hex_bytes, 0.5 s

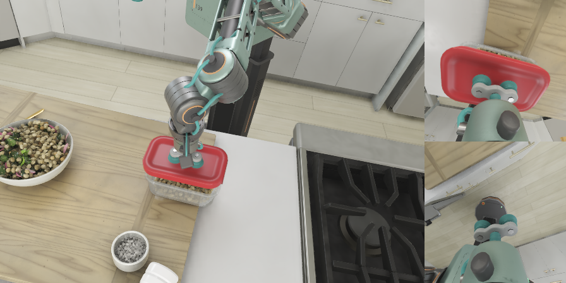R -161 444 908, 0 100 -3, -94 2 34, 40. L 25 602 493, 7 100 7, -98 5 21, 0. Camera 721, 10 73 68, 99 -14 0

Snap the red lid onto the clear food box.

8008008008008008000008817EA8A4833789801FFF
